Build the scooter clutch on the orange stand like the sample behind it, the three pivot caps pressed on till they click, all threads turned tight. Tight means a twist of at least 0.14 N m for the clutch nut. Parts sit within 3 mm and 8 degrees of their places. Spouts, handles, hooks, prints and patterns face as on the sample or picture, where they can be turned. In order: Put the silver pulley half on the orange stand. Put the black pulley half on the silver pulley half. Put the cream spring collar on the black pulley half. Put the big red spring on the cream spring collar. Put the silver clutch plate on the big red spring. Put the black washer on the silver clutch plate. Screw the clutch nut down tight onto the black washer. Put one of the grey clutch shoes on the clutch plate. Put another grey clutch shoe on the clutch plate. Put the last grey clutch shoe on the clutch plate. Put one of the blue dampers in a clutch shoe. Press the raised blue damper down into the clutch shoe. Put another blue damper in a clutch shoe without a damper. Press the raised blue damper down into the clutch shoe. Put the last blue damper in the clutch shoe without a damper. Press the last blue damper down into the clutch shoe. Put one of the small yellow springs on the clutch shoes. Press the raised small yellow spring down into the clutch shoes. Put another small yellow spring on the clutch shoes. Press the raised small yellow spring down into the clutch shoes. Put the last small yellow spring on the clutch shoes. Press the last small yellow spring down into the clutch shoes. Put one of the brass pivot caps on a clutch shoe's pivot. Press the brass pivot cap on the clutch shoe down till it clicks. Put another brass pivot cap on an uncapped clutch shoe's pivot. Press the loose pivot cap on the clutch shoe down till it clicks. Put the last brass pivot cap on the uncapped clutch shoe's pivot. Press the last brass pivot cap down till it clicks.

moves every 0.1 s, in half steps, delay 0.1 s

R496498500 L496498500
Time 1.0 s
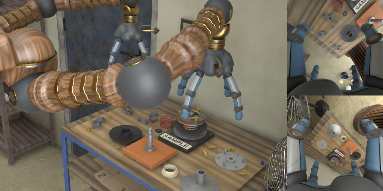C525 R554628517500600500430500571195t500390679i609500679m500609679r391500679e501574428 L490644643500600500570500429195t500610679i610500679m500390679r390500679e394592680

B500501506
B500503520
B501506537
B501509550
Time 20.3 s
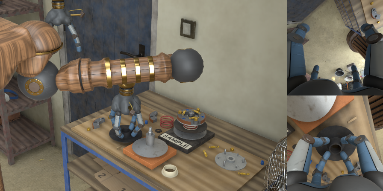C525 R488712612500600500414500551056t500462679i538500679m500538679r462500679e535603528 L405644699500600500586500449195t500610679i610500679m500390679r390500679e303590689

hold
Rt500502500i497500500m500498500r502500500
Rt500508500i492500500m500492500r508500500
Rt500511500i488500500m500489500r512500500
Rt500507500i497500500m500492500r507500500
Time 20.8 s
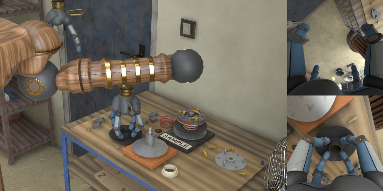C525 R488712612500600500414500551048t500467679i533500679m500535679r466500679e535603528 L405644699500600500586500449195t500610679i610500679m500390679r390500679e303590689

Rt500504498i492500497m500493497r507500497
Rt500509494i483500490m500484491r515500491
Rt500512493i479500489m500481490r519500490
Rt500513493i478500488m500480489r520500489
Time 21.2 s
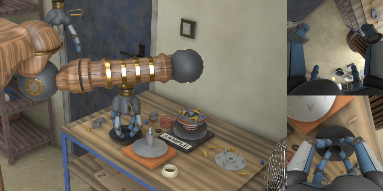C525 R487712612500600500414500551040t500471678i530500678m500530678r471500678e535603528 L405644699500600500586500449195t500610679i610500679m500390679r390500679e303590689

Rt500515492i476500487m500478488r522500488
Rt500517491i473500485m500475486r525500486
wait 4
R499494498
hold
hold
hold
R497482499
R497468499e496476506
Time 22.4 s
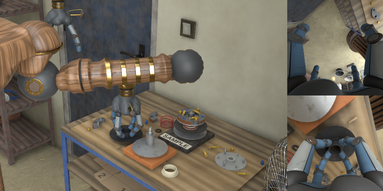C525 R488712612500600500414500551038t500472677i529500678m500529677r472499678e535602527 L405644699500600500586500449195t500610679i610500679m500390679r390500679e303590689

R498450496
R503428492
R512412482
R520406470e490440452
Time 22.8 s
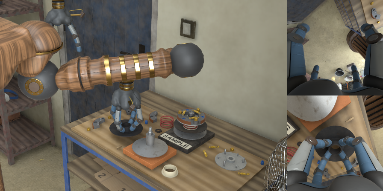C525 R488700611500600501414500551038t500472677i529500678m500529677r472499678e534593522 L405644699500600500586500449195t500610679i610500679m500390679r390500679e303590689

R529412457m501476486e487442438
R537420445e484450422
R545432437e481462415
R549440431e477472412
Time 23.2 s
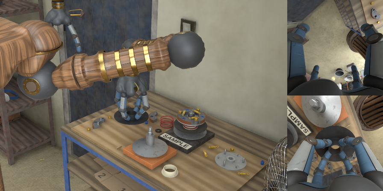C525 R496683601500600501414500551038t500472677i529499678m500529677r472499678e530581504 L405644699500600500586500449195t500610679i610500679m500390679r390500679e303590689

R552454428e475478406
R553466425e473486411
R549484431e477498425
R541500443499500498500e481502445
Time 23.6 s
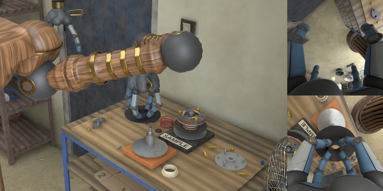C525 R508675585500600501414500551038t500472677i529499678m500529677r472499678e524578483 L406644699500600500586500449195t500610679i610500679m500390679r390500679e303590689

R525512463e491510469
R510516483e501512491
R502508495e503504507
R497498499
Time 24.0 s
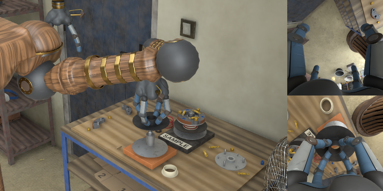C525 R513679578500600501414500551038t500472677i529499678m500529677r472499678e523580477 L406644699500600500586500449195t500610679i610500679m500390679r390500679e303590689

hold
hold
hold
R497494499
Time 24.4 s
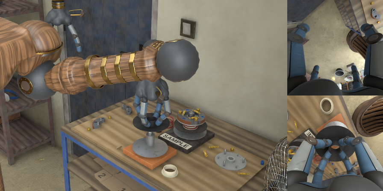C525 R513679578501600500414500551038t500472677i529499678m500529677r472499678e523580478 L406644699500600500586500449195t500610679i610500679m500390679r390500679e303590689

R497496499i474500486m502476487
hold
hold
R496494500
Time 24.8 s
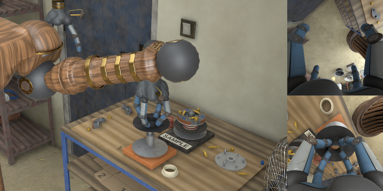C525 R513679578500600500414500551038t500472677i529499678m501529677r472500677e523580478 L406644699500600500586500449195t500610679i610500679m500390679r390500679e303590689

hold
R497494499
R497496499
R497502499500498500500
R496512500
R496522500
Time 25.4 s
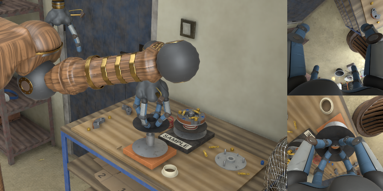C525 R513681578500600500414500551038t500472677i529499678m501529677r472500677e524582478 L406644699500600500586500449195t500610679i610500679m500390679r390500679e303590689

R497528499
R497530499500500500500e511520515
R496524500e509516511
R496514500500500500500e507512510
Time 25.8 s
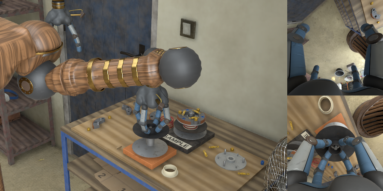C525 R513688578500600500414500551038t500472677i529499678m501529677r472500677e525586479 L406644699500600500586500449195t500610679i610500679m500390679r390500679e303590689

R495506498e505510507
Re503502507
hold
hold
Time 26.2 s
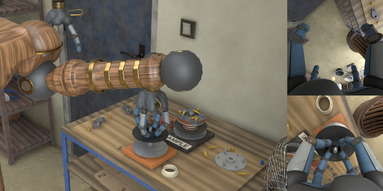C525 R513691578500600500414500551038t500472677i529499678m501529677r472500677e526587480 L406644699500600500586500449195t500610679i610500679m500390679r390500679e303590689

hold
R497502499
R497514499
R497526499
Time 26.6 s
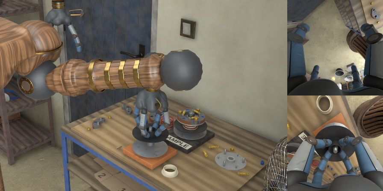C525 R513691578500600500414500551038t500472677i529499678m501529677r472500677e526588480 L406644699500600500586500449195t500610679i610500679m500390679r390500679e303590689

R497532499
R497526499e508522514
R497516499i473501485m500476487r524499486e506512513
R497504499e503504507
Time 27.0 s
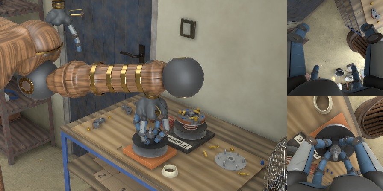C525 R513699578500600500414500551038t500472677i529499678m501529677r472500677e527593481 L406644699500600500586500449195t500610679i610500679m500390679r390500679e303590689

Re502504506
hold
hold
R497498499t500513494i480501490m501482491r519499491
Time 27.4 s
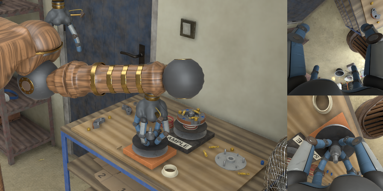C525 R513700578500600500414500551038t500472677i529499678m500529677r472499677e528594481 L406644699500600500586500449195t500610679i610500679m500390679r390500679e303590689

Rt500504498i493500497m500494497r507500497
Rt500499500i501500500m500501500r499500500
Rt500499500i501500500m500501500r499500500
Rt500498500i501500500m500501500r498500500
Ri501500500m500501500
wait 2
R497480499t500498500i502500500m500502500r498500500
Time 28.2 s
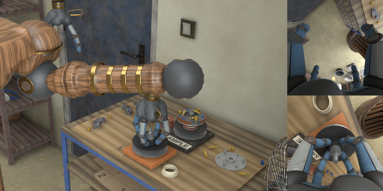C525 R513700578500600500414500551044t500469678i532499678m500532678r469499678e528594481 L406644699500600500586500449195t500610679i610500679m500390679r390500679e303590689

R498458496t500493500i508500500m500507500r492500500e494470501
R501436493500496500500t500492501m500508501r491500501e487456490
R506424484500494500500t500493501e480454478
R520428461500486500500i503500501e470462454
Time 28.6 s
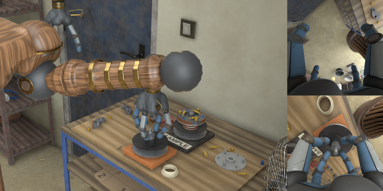C525 R514688577500600500413500549058t500461678i539499678m500539678r461499679e524585477 L405644699500600500586500449195t500610679i610500679m500390679r390500679e303590689

R535448439500476500500e464476435
R542492425500472500500m500501500e466504430
R547536421500472500500e472532436
R544564429498474501500r499501500e482546449
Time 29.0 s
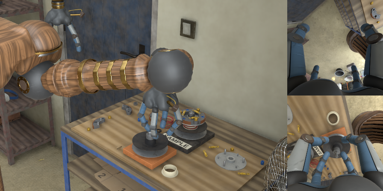C525 R523685562500600500405500530061t500459679i541499679m500540679r460499679e516585461 L405644699500600500586500449195t500610679i610500679m500390679r390500679e303590689

R537574439498476501500e488546462
R529574451499482498500e493544473
R520566461499486498500e497540482
R509550476499492498500e502530495
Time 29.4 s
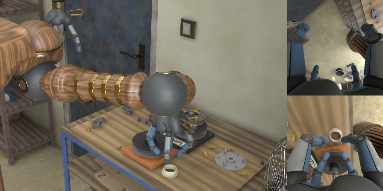C525 R530702550499600500401499515062t500459679i541499679m500541679r459500679e513595454 L406644699500600500586500449195t500610679i610500679m500390679r390500679e303590689

R503534488499496498500
R500516496
hold
hold
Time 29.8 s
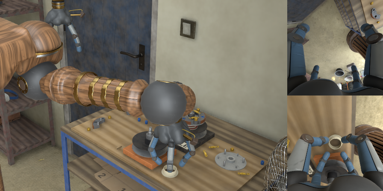C525 R531707549500600500401500513062t500459679i541499679m500541679r459500679e514598453 L406644699500600500586500449195t500610679i610500679m500390679r390500679e303590689

hold
hold
R497506499502500499500
R497514499
R497522499
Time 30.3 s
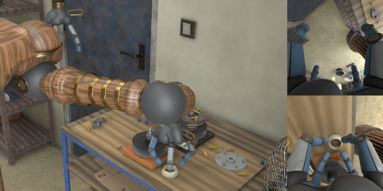C525 R531707549500600500401500514062t500459679i541499679m500541679r459500679e513598453 L405644699500600500586500449195t500610679i610500679m500390679r390500679e303590689

R497528499500502500500
R497524499
R497514499
R497506499
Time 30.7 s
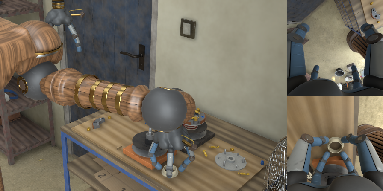C525 R531713549500600500401500514062t500459679i541499679m500541679r459500679e514603453 L406644699500600500586500449195t500610679i610500679m500390679r390500679e303590689

hold
hold
Rt500502500i496501499m499499500r503500500
Rt500508500i491501499m499493500r508500500
Rt500512500i488500500m499489501r512500500
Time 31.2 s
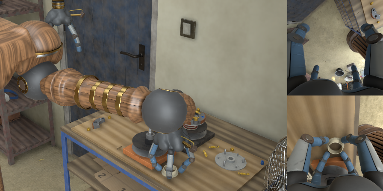C525 R531714549500600500401500514057t500462679i537500679m500538678r462500679e514603453 L406644699500600500586500449195t500610679i610500679m500390679r390500679e303590689

Rt500501500i498500500m500499500r502500500
Rt500503498i493500497m500494497r507500497
Rt500508495i487500493m500487493r514500493
Rt500512495i483500492m500483493r518500492
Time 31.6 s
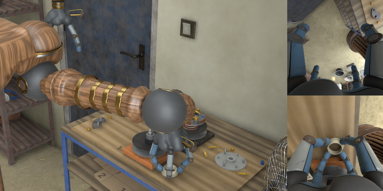C525 R531714549500600500401500514048t500467678i533500678m500534678r466500679e514603454 L405644699500600500586500449195t500610679i610500679m500390679r390500679e303590689

Rm500485493
Rt500509496m500486494r517499492
Rt500509496i483501492
Ri484501493
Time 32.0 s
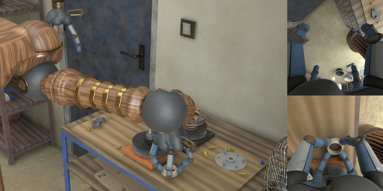C525 R531714549500600500401500514046t500467678i532500678m500533678r466501679e514603454 L405644699500600500586500449195t500610679i610500679m500390679r390500679e303590689

R497496499
R497486499
R497472499
R496452502e497466499
R492432508e496454502
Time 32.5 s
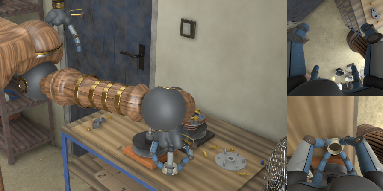C525 R531708549500600500401500514046t500467678i532500678m500533678r466501679e513599453 L406644699500600500586500449195t500610679i610500679m500390679r390500679e303590689

R484418520e500450511
R476412534e506450524
R467416549e515450539
R458424559
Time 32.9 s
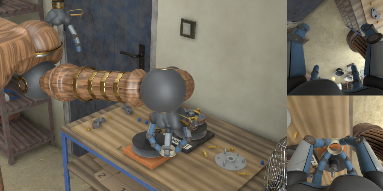C525 R527690556500600500401500514046t500467678i532500678m500533678r466501679e514587457 L405644699500600500586500449195t500610679i610500679m500390679r390500679e303590689

R454434570
R451448573e533472571
R454466570e533480571
R459484561e531494567
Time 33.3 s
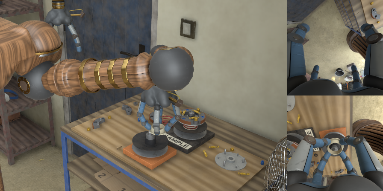C525 R518679570500600500401500514046t500467678i532500678m500533678r466501679e518582467 L406644699500600500586500449195t500610679i610500679m500390679r390500679e303590689

R471502543e526506550
R482512523e518512532
R492510508e510510513
hold
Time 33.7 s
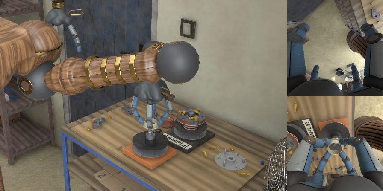C525 R513680578500600500401500514046t500467678i532500678m500533678r466501679e523582478 L406644699500600500586500449195t500610679i610500679m500390679r390500679e303590689

hold
hold
R498502501
R498508501497500503500i485502494m499486494r518498492
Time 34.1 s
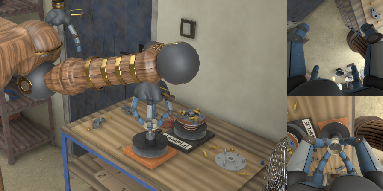C525 R513680578500600500401500514046t500467678i532500678m500533678r466501679e523582477 L405644699500600500586500449195t500610679i610500679m500390679r390500679e303590689

R498516501495500504500
R498522501493498505500
R499530503492498508500
R502536504491500508500
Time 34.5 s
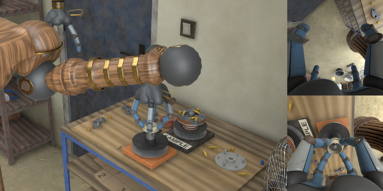C525 R513685578496600496401497514046t500467678i532500678m500533678r466500679e525584480 L405644699500600500586500449195t500610679i610500679m500390679r390500679e303590689

R501536502492500506500e517520534
R498532501
R497522499500500500500
R497514497
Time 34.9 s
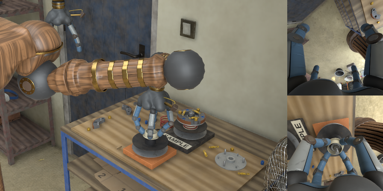C525 R513693579492599492401493514046t500467678i532500678m500533678r466500679e529590486 L406644699500600500586500449195t500610679i610500679m500390679r390500679e303590689

R497508497500500500500
R494506496
R494506496506500493500
R494506496511500489500
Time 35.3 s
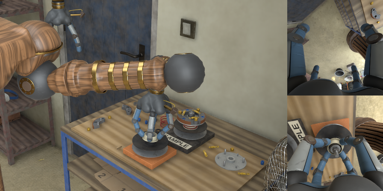C525 R513696578494600493401495514046t500467678i532500678m499533678r466500679e528591484 L406644699500600500586500449195t500610679i610500679m500390679r390500679e303590689

R494506496509500492500
R495506498507500495500
R496508500507500495500
R497512499505500496500
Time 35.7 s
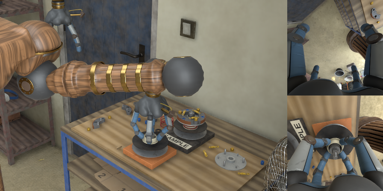C525 R513698578499600499401499514046t500467678i532500678m499533678r466500679e527593481 L405644699500600500586500449195t500610679i610500679m500390679r390500679e303590689

R497510499503500497500e502506506
R497508499e502498506
Ri485501494r519499491e502500506
hold
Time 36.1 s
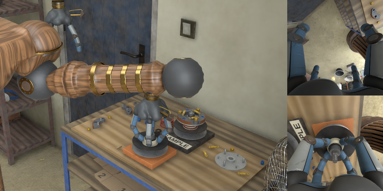C525 R513700578500600501401500514046t500467678i532500678m499533678r466500679e527593481 L405644699500600500586500449195t500610679i610500679m500390679r390500679e303590689

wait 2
Rt500507497i489500496m500490496r514500494
Rt500502499i496500499m500496499r505500498
Rt500499500i501500500m500501500r499500500
Rt500499500i501500500m500501500r498500500
Rt500499500i502500500m500502500r498500500
Rt500499500
hold
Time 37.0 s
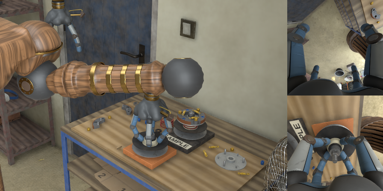C525 R513700578500600501401500514051t500465678i535500678m500536678r464500679e527593481 L406644699500600500586500449195t500610679i610500679m500390679r390500679e303590689

hold
R498482501t500497500i503500500m500502500r497500500
R499462503t500491500i509500500m500509500r492500500
R499442509t500490500i511500500m500510500r490500500
R502430519
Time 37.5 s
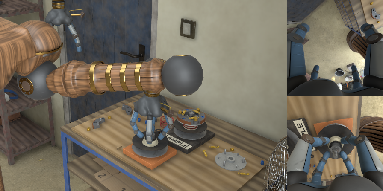C525 R513692579500600501401500514065t500457678i541500678m500542678r458500679e526589480 L406644699500600500586500449195t500610679i610500679m500390679r390500679e303590689

R511424537500498500500r496500500e501460532
R517426556500496500500t500499501m500502501e508462553
R523442575498496501500e517480571
R528462586500494500500e521496585
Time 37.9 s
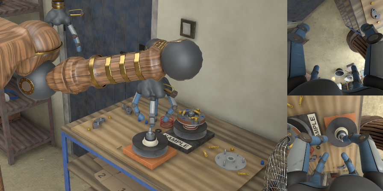C525 R517677591500600500401500511073t500454679i546500678m500546679r454500679e528582490 L405644699500600500586500449195t500610679i610500679m500390679r390500679e303590689

R529480592500494500500e522508593
R529496594500494500500e521514595
R529512592502494499500e519524594
R530524590501494497500e516534593
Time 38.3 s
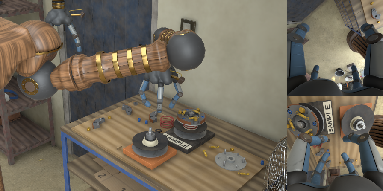C525 R524676612499600500400499507073t500454679i546500678m500547679r454500679e532584509 L406644699500600500586500449195t500610679i610500679m500390679r390500679e303590689

R528536586501494497500e513542592
R526546582e509546587
R525558574501496497500e506552580
R522568567503496497500e503554573
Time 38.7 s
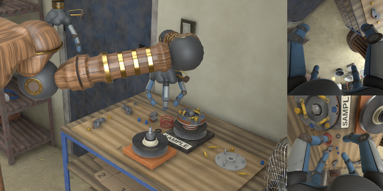C525 R531686630499600499400499503073t500454679i546500678m500547679r454500679e534594528 L405644699500600500586500449195t500610679i610500679m500390679r390500679e303590689

R517570549503496497500e500548556
R511566530e499546544
R504554515e500542526
R500538504502500499500e500530515
